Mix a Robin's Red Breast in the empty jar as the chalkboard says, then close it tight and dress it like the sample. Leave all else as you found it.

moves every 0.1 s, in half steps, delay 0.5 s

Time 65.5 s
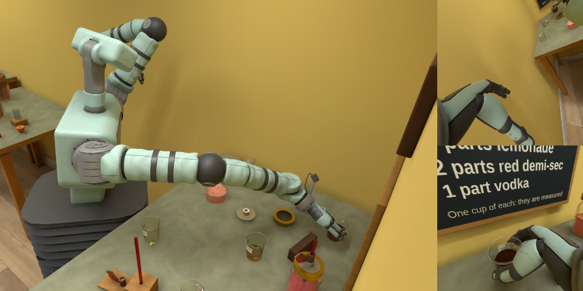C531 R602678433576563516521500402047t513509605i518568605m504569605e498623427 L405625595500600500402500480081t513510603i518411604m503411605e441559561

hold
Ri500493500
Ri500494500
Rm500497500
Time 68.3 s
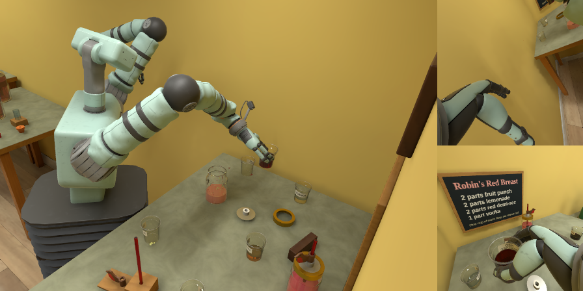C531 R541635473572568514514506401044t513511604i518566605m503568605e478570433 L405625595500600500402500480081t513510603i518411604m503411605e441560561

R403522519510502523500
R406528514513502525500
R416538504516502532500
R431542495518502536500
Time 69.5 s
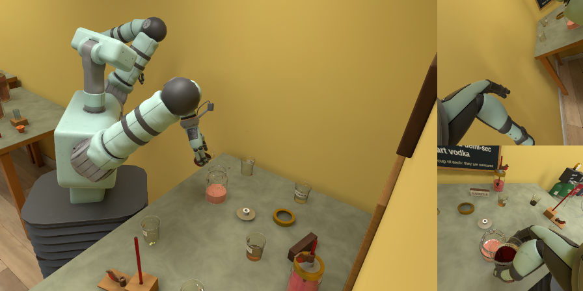C531 R494648482534589531500533405044t513511604i518566605m503568605e480572427 L405625594500600500402500480081t513510603i518411604m503411605e441560561

hold
hold
hold
hold
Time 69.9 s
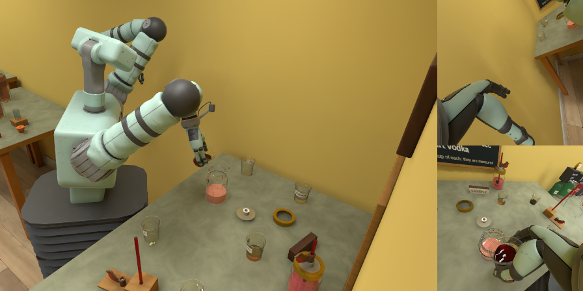C531 R494648483533589531500533405044t513511604i518566605m503568605e480572426 L404625595500600500402500480081t513510603i518411604m503411605e441560561

hold
hold
hold
hold
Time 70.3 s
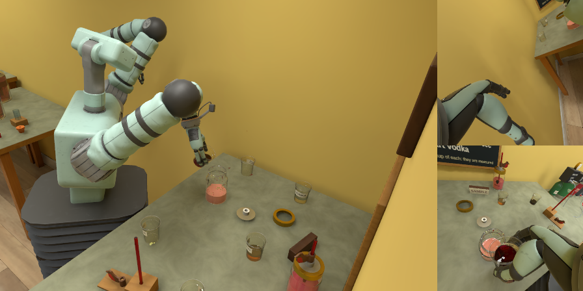C531 R494648482533589531500533405044t513511604i518566605m503568605e480572426 L405625595500600500402500480081t513510603i518411604m503411605e441560561

R502500494506498509500
R504504491511498518500
R507504490513500522500
R510504490513500522500
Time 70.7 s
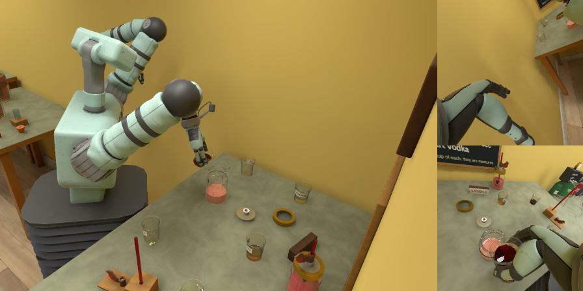C531 R494648483533589531500533405044t513511604i518566605m503568605e480572426 L405625595500600500402500480081t513510603i518411604m503411605e441560561

R509502492513500522500
R505500494513500522500
R501498496513500522500
R501498496512500521500
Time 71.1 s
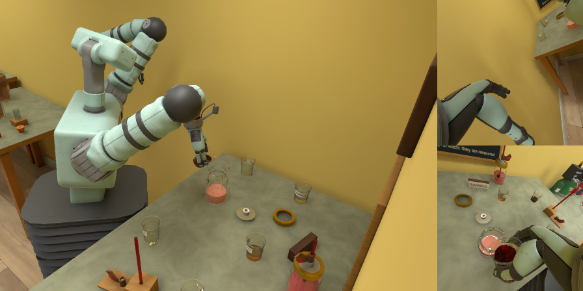C531 R495649482523590537497538408044t513511604i518566605m503568605e482575421 L405625595500600500402500480081t513510603i518411604m503411605e441560561

R502498497512498521500
R502496497513500522500
R501496496512500524500
R501496496512500524500
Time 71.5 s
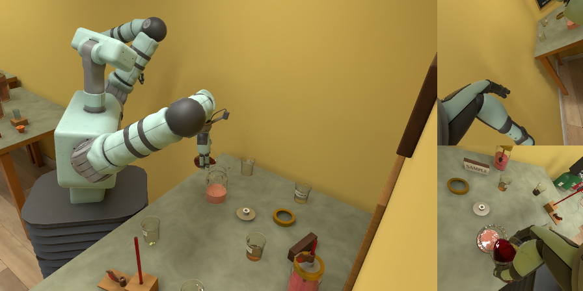C531 R496650481507589545489546412044t513511604i518566605m503568605e484580413 L405625595500600500402500480081t513510603i518411604m503411605e441560561

R502496497513500522500
R502496497513500522500
R504496495513500522500
R504496495513500522500
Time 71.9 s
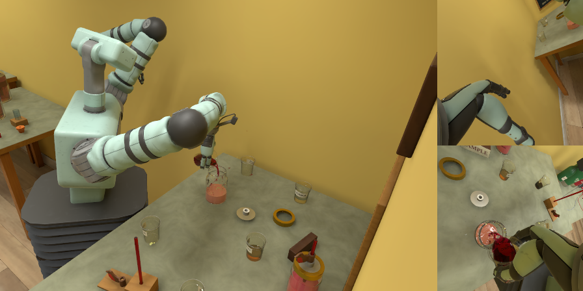C531 R497650481492584553481551416044t513511604i518566605m503568605e486585409 L405625595500600500402500480081t513510603i518411604m503411605e441560561

R504496495513500522500
R504496495513500522500
R504496495513500522500
R505496494512500524500
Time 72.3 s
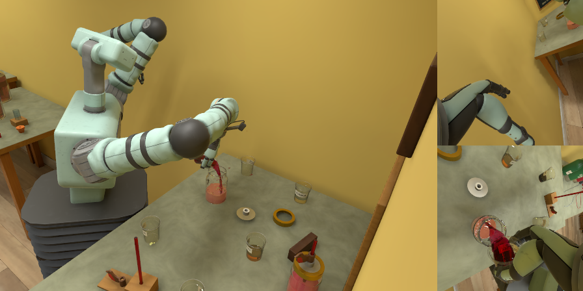C531 R497649480478576561472555421044t513511604i518566605m503568605e487589406 L405625595500600500402500480081t513510603i518411604m503411605e441560561

R506496495512500524500
R506496495513500522500
R506496495513500522500
R506496495512500521500
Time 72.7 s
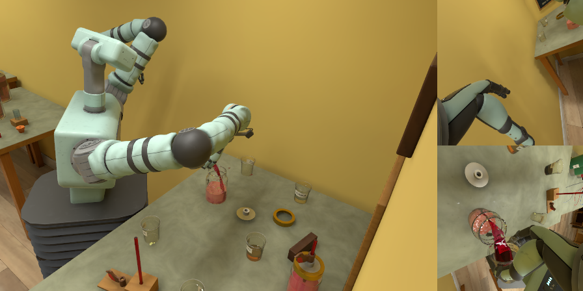C531 R498648480465565568462556427044t513511604i518566605m503568605e489594404 L405625595500600500402500480081t513510603i518411604m503411605e441560561

R504498495510500520500
R502496497510500517500
R501496498507500510500
R498498499
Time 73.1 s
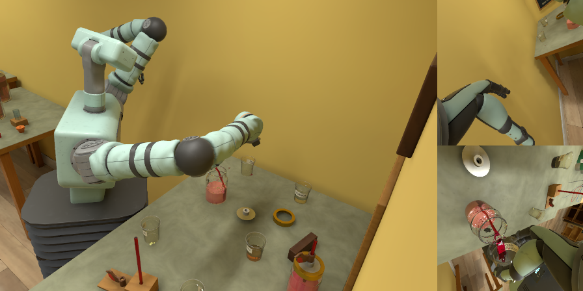C531 R500647479455551573452555432044t513511604i518566605m503568605e490599403 L405625595500600500402500480081t513510603i518411604m503411605e441560561

hold
hold
hold
hold
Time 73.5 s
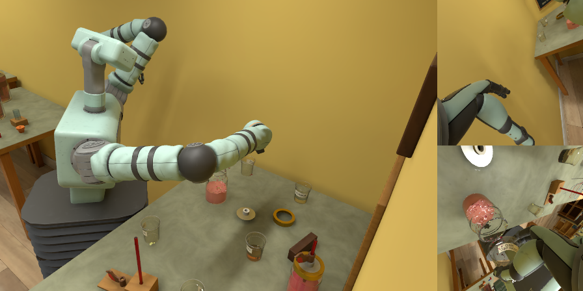C531 R501647479449540576445553435044t513511604i518566605m503568605e491603403 L405625594500600500402500480081t513510603i518411604m503411605e441560561

hold
hold
hold
hold
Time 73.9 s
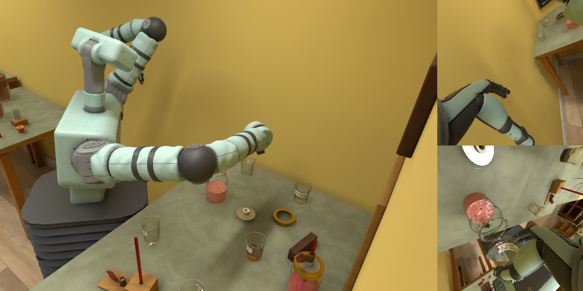C531 R501647479449540576445553436044t513511604i518566605m503568605e491603403 L405625595500600500402500480081t513510603i518411604m503411605e441560561

R492496501489500482500
R486498505478500463500
R481498508473500452500
R477500510471498445500e484444515
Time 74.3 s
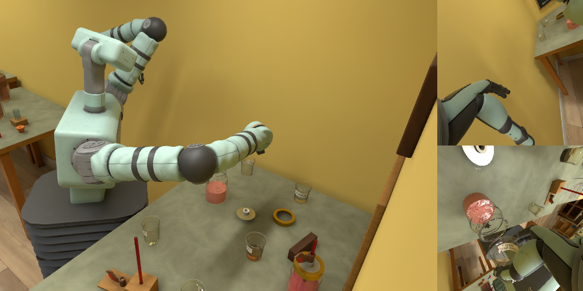C531 R501647479449540576445553436044t513511604i518566605m503568605e491603403 L405625594500600500402500480081t513510603i518411604m503411605e441560561

R481500508469500441500
R485502506469500441500
R486500505468500443500
R486498505468500443500
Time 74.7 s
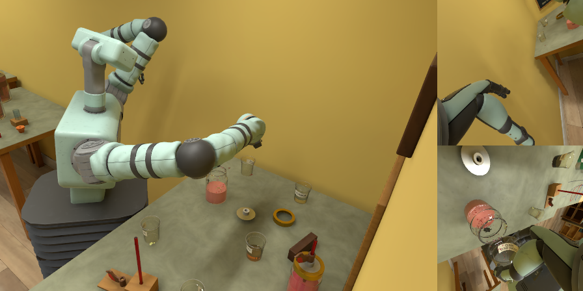C531 R499648479461560570457555428044t513511604i518566605m503568605e489596403 L405625594500600500402500480081t513510603i518411604m503411605e441560561

R484492508469500441500
R483486510469500441500
R488474513469500441500
R504460515469500444500
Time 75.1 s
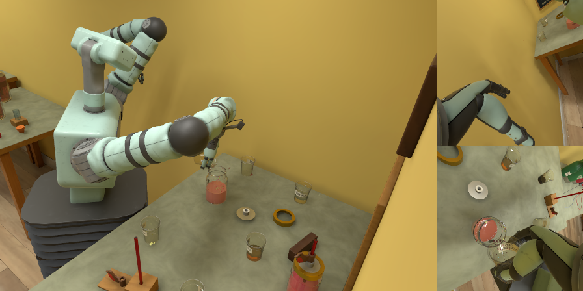C531 R497650480493585552482550416044t513511604i518566605m503568605e486584409 L405625595500600500402500480081t513510603i518411604m503411605e441559561

R544450508475500451500
R584448498479500459500
R605458484484498468500
R613470473487496475500
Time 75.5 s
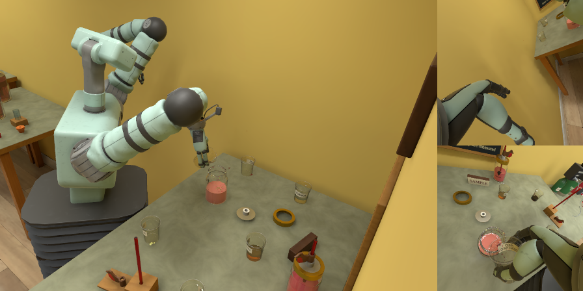C531 R496647482533589531501533406044t513511604i518566605m503568605e480572425 L405625595500600500402500480081t513510603i518411604m503411605e441559561

R615482464490496480500
R614492458492498481500
R612502454493498482500
R610512450494496485500
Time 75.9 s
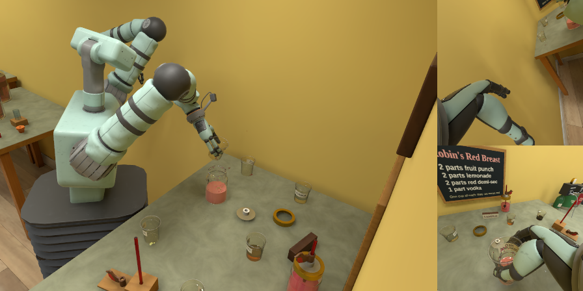C531 R512637482560578518510515402044t513511604i518566605m503568605e474565436 L404625595500600500402500480081t513510603i518411604m503411605e441560561

R608520446494496488500
R605528441496496489500
R601536439497496490500
R598542436496498492500
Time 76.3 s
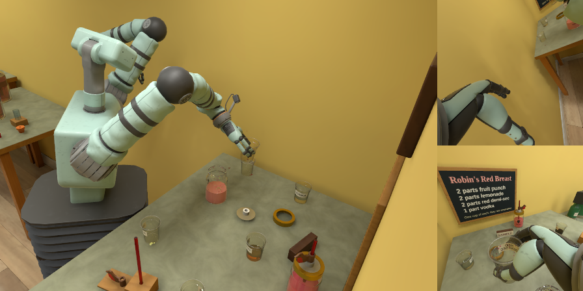C531 R538635475570570514514506401044t513511604i518566605m503568605e477569434 L405625595500600500402500480081t513510603i518411604m503411605e441559561

R595548434498498496500
R592554432501496498500
R586560430
R581566429500498500500
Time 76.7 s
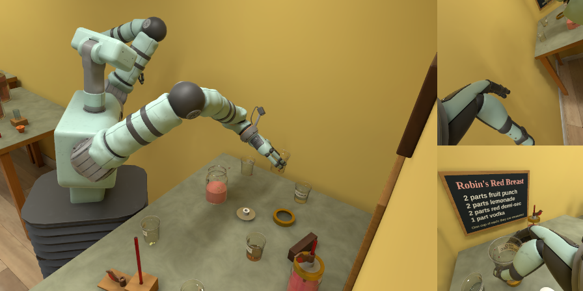C531 R561640464575565513517501401044t513511604i518566605m503568605e485578430 L405625595500600500402500480081t513510603i518411604m503411605e441559561

R577570431500496500500
R571574433
R556572439501498498500
R541568449
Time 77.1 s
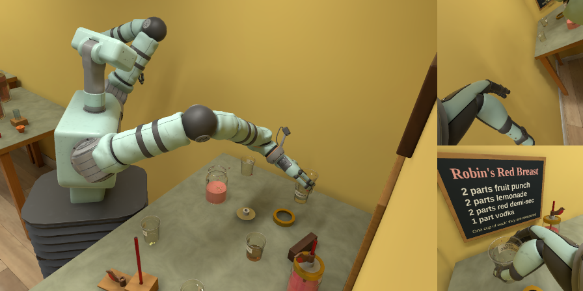C531 R582652450576564514519500402044t513511604i518566605m503568605e493593426 L405625595500600500402500480081t513510603i518411604m503411605e441559561

R524556465500498500500
R506544482
R498528489
R496512495
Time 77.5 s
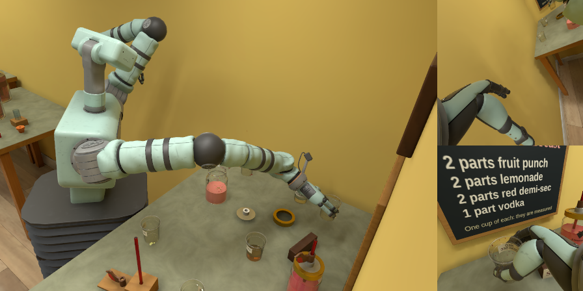C531 R598667438576564516521500402044t513511604i518566605m503568605e498612426 L405625594500600500402500480081t513510603i518411604m503411605e441559561

hold
hold
hold
hold
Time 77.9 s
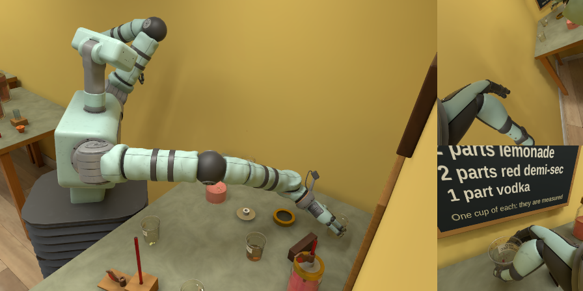C531 R602677433575564516522499402044t513511604i518566605m503568605e498623427 L405625594500600500402500480081t513510603i518411604m503411605e440559561

hold
hold
R495496496
hold
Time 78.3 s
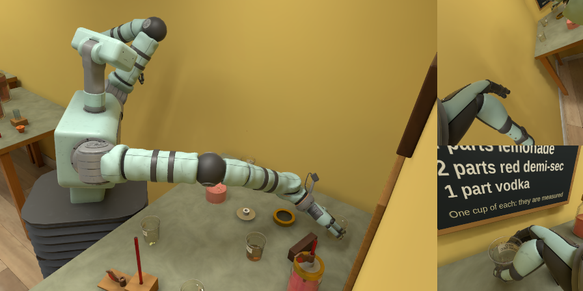C531 R602678433575564516522500402044t513511604i518566605m503568605e498623427 L405625595500600500402500480081t513510603i518411604m503411605e441559561

hold
hold
Rt500504500i499497500m501499500
Rt500499500i500499500m500499500
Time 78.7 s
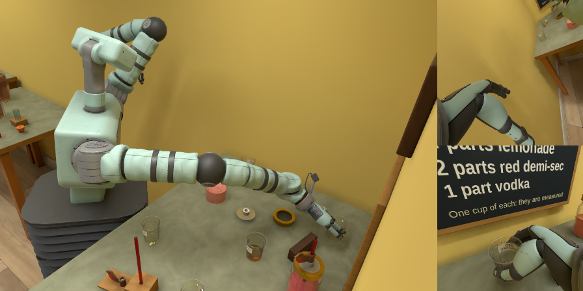C531 R602678433575564516522500402044t513511604i518566605m503568605e498623427 L405625595500600500402500480081t513510603i518411604m503411605e441559561

Ri500501500m500501500
Rt500498500i500502500m500502500
Rt500498500i500503500m500503500
Rt500497500i500503500m500503500
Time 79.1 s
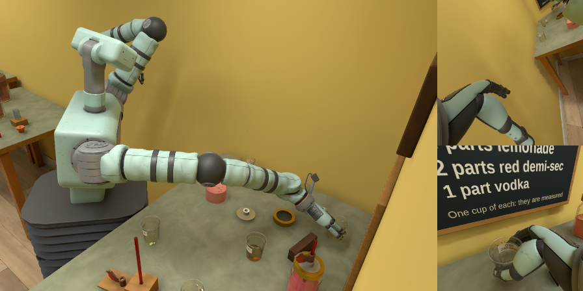C531 R602678433575564516522500402044t513511605i518567605m504568605e498623427 L405625595500600500402500480081t513510603i518411604m503411605e441559561

Rt500492500i500509500m500508500
Rt500488500i500514500m500513500
Rt500488500i500511500m500512500
Ri500508500
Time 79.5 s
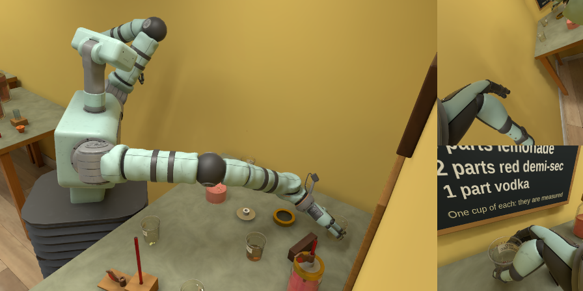C531 R602678433575564516522500402048t513508605i518569606m504570605e498623427 L405625595500600500402500480081t513510603i518411604m503411605e441559561

hold
hold
Rm500501500
hold
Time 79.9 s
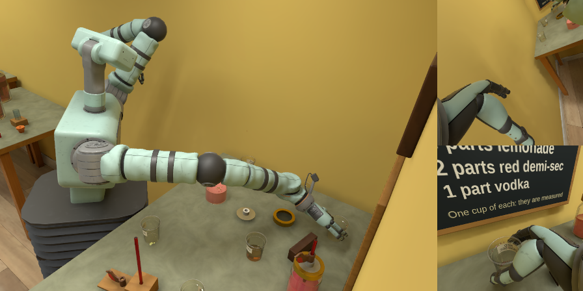C531 R602678433575564516522500402071t513497605i518581606m504581606e498623427 L405625595500600500402500480081t513510603i518411604m503411605e441559561

hold
R476468495
R453436489503500500500
R440410480511494498500
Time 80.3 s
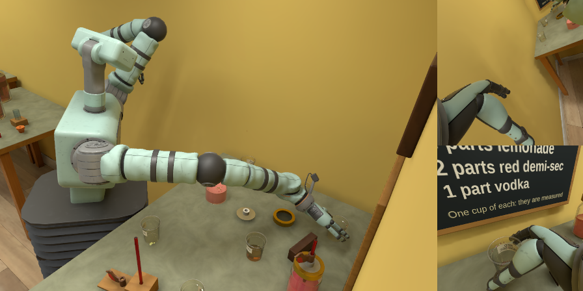C531 R602678433575564516522500402078t513494605i518585606m504584605e498623427 L405625595500600500402500480081t513510603i518411604m503411605e441559561

R434400481521486498500
R436418519530482500500
R443450565531482499500
R451484598516494495500
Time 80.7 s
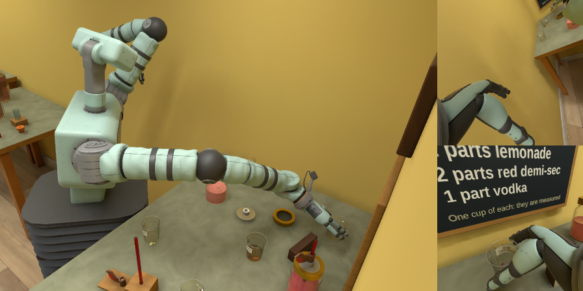C531 R597671432576563517522500402078t513494605i518585606m504585605e497613421 L405625595500600500402499480081t513510603i518411604m503411605e441559561

R454510618499508494500e518490582
R457526626486516492500e524502621
R460532623480520490500e520518643
R468538609480520493500
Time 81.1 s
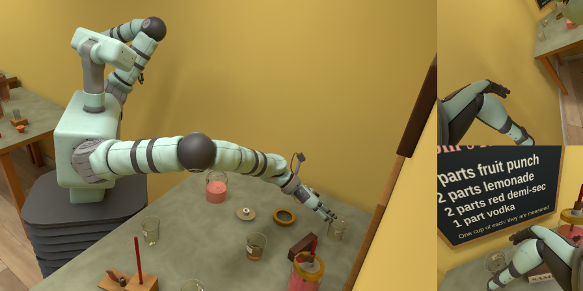C531 R584655437574557537533518407078t513494605i518585606m504585605e490596405 L404624594500600500402500480081t513510603i518411604m503411605e441559561

R479540587482518494500
R489526552488510496500
R495508516
R498500499
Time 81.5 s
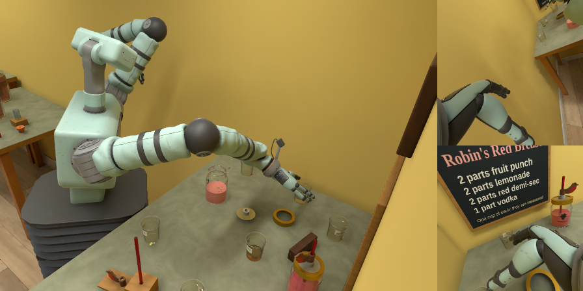C531 R575660463580554525524509403078t513494605i518585606m504585605e494596429 L405625595500600500402499480081t513510603i518411604m503411605e441560561

hold
R498496499500500500500
R498496499
hold
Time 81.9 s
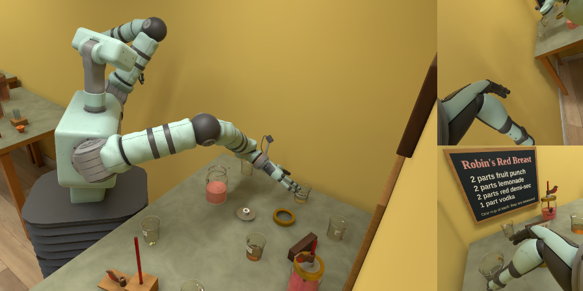C531 R573666475583554513516500401078t513494605i518585606m504585605e494603446 L405625595500600500402500480081t513510603i518411604m503411605e441559561

hold
hold
hold
R500496497
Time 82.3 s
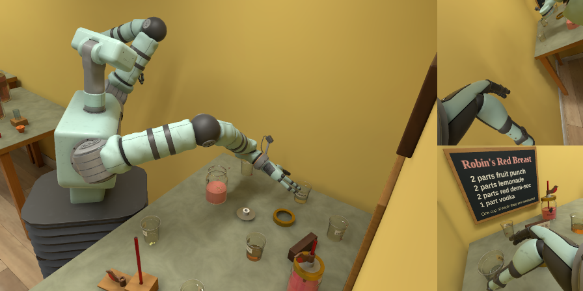C531 R573666476583554514516500401078t513494605i518585606m504585605e494603447 L405625595500600500402500480081t513510603i518411604m503411605e441559561

hold
hold
R514514498t500502500m500498500
R530532500t500504500i500498500m500495500
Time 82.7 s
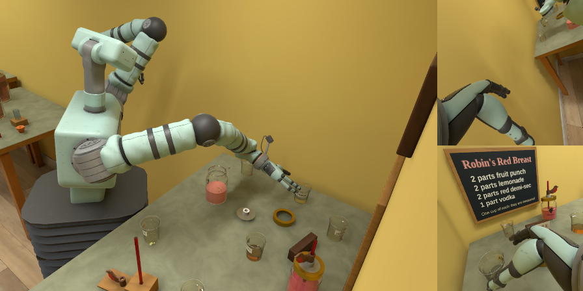C531 R573666475583554514516500401078t513494605i518585606m504585605e494603446 L405625595500600500402500480081t513510603i518411604m503411605e441559561

R536540502t500504500
R535538504t500503500
R529530502i500497499
R522522501t500502500i500499500m500499500
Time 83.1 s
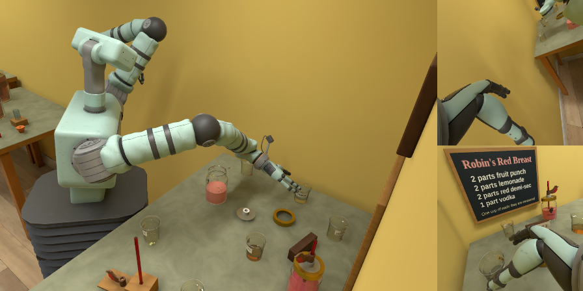C531 R574668476583554514516500401078t513494605i518585606m504585605e494605447 L404625595500600500402500480081t513510603i518411604m503411605e441559561

R510510500t500507501i500497501m500497500
Rt500499500i500501500m499500500
Rt500503500i500497500m500499500
Rt500497499i500502499m500501500
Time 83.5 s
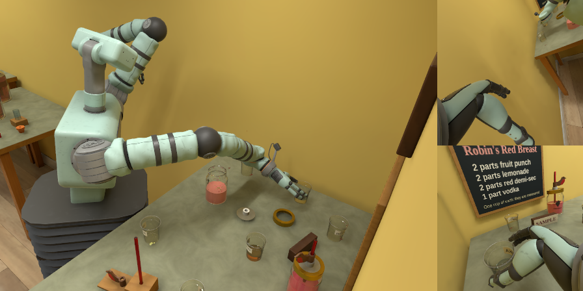C531 R582676477583554513516500401070t513498605i518582606m504580605e495618451 L405625595500600500402500480081t513510603i518411604m503411605e441559561

Rt500499500m500499500
Rt500499500i500500499m500498500
Rt500506500i500493500m500492500
Rt500510500i500488500m500488500
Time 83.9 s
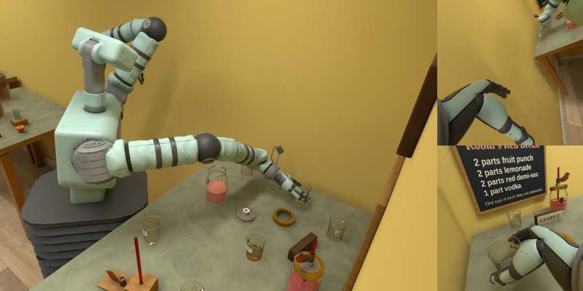C531 R584678477583554514516500401066t513501605i518580606m503579605e495621452 L405625595500600500402500480081t513510603i518411604m503411605e441559561

Rt500510500i500487500m500488500
Rt500510500i500489500m500495500
Rt500503500i500495500m500495500
Rt500499500i499500500m500499500
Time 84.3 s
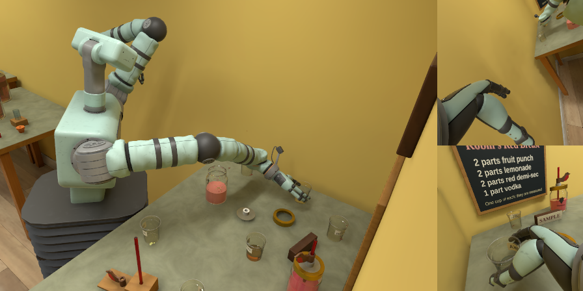C531 R584678477583554514516500401064t513501605i518579605m503576605e495621452 L405625595500600500402500480081t513510603i518411604m503411605e441559561

Rt500503499i500498499m500497499
Rt500507499i500496499m500497499
hold
Rt500509500i500494500m500495500
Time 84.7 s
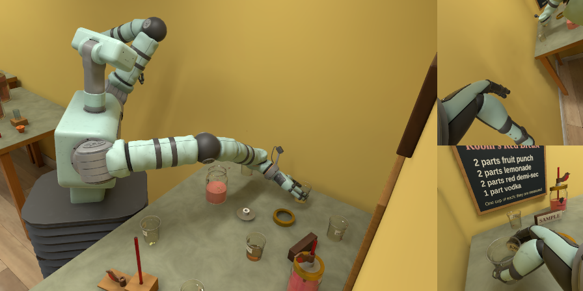C531 R584678477583554514516500401046t513509605i518567605m503568606e495621452 L405625595500600500402500480081t513510603i518411604m503411605e441559561

hold
Rm500495499
hold
R497494498
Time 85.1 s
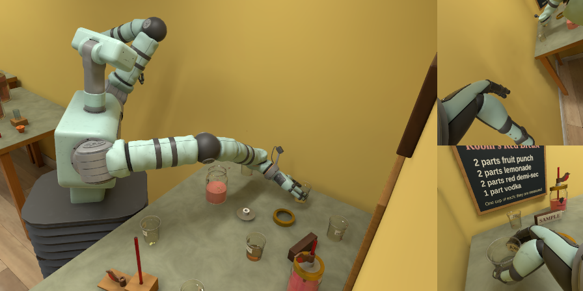C531 R584678477583554514516500401045t513509604i518566605m503566605e495621452 L405625595500600500402500480081t513510603i518411604m503411605e441559561

R497476498502500501500
R497452498
R490428493502502501500
R481410488500506500500
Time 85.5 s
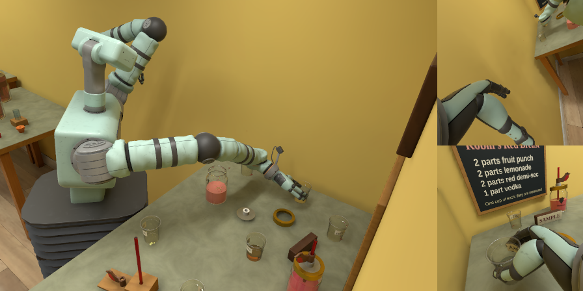C531 R584678477583554514516500401044t512509605i518565605m503565605e495621452 L405625595500600500402500480081t513510603i518411604m503411605e441559561

R468404486500510500500t501509499
R456408485500512500500
R442414487499516502500
R430424490499518502500
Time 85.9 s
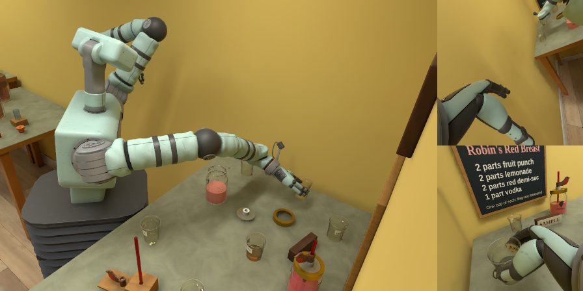C531 R583669477583554514516501401044t512509605i518565605m503565605e495613450 L405625595500600500402500480081t513510603i518411604m503411605e441559561

R420436492502518501500
R411446498502520501500
R406456502504520505500
R401468508507520508500
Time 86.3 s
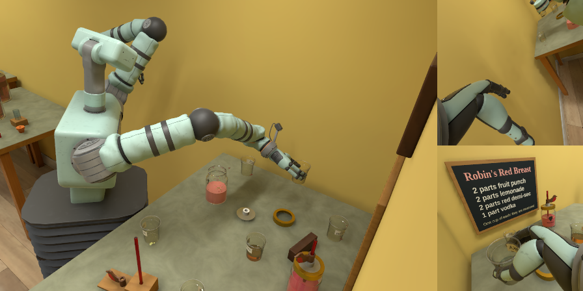C531 R574650474584554506507500400043t513509605i518565605m503565605e491595446 L405625595500600500402500480081t513510603i518411604m503411605e441559561

R399478514510520510500
R400486520512518511500
R400494522512518511500
R402500524513518512500
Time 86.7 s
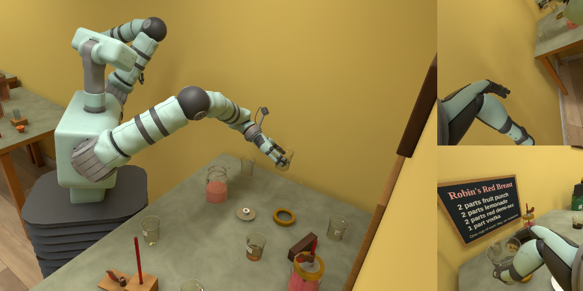C531 R555638473583555496494502400043t513509604i518565605m503565605e484580446 L405625595500600500402500480081t513510603i518411604m503411605e441560561

R404506528515516514500e496496502
R404512530515516516500e502504504
R406520532518514519500e506508505
R409526531522512521500
